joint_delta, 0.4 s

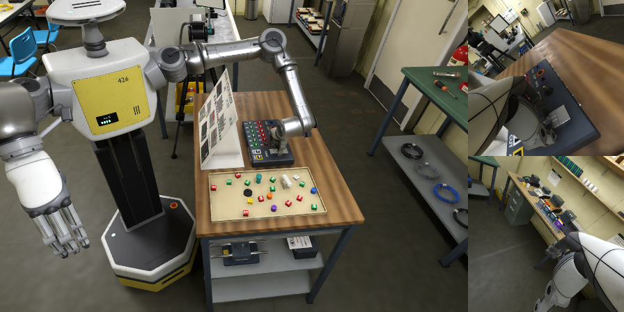R joints 79 66 -37 102 -107 98 -133, 606 -222 423, 0 0 -100, 100 0 0, 104, tips 9 -10 133, 25 112 135, 7 113 135, -11 113 131. L joints 64 89 -95 93 -89 90 -10, 387 562 56, 1 0 -100, 90 -44 1, 18, tips 14 -23 135, 17 -66 135, 7 -49 67, -11 -46 61. Torso joints 787. Base. Camera 1033 -152 899, -59 43 -69, 57 82 3

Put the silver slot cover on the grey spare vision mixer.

L499501500501500498499502t500502499i500498500m500500500r500500500 B500500500
